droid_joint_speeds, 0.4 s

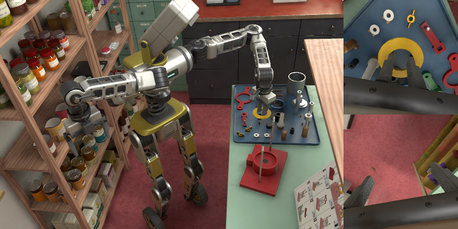R joints 122 -16 74 102 53 105 84, 282 -436 1271, 0 0 -100, 0 100 0, 110. L joints 84 80 -93 120 -95 83 -57, 352 343 979, 0 0 -100, -99 12 0, 25. Torso joints 481. Base. Camera 1108 -613 2031, -65 39 -65, 60 79 -11

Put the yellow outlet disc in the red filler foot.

[0.00, 0.00, 0.00, 0.00, 0.00, 0.00, 0.00, 0.00, 0.21, -0.81, -0.13, -0.23, 0.07, 0.05, -0.27, 0.75, 0.001, 0.000, 0.000, 0.000]
